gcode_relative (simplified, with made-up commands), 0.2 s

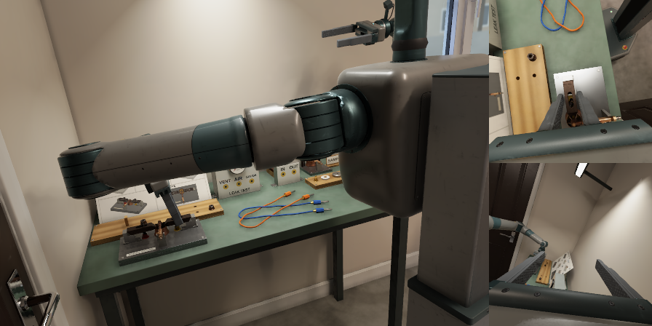R 550 -245 562, 34 94 -7, 91 -30 28, 128. L 556 415 59, -4 -22 -97, -98 19 0, 35. Base. Camera -408 618 546, 85 -41 -32, -46 -88 -10

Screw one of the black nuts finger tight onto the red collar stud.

T2 G91 G1 X0.8 Y0.7 Z21.6 A-0.1 B0.1 C0.8 S35.0
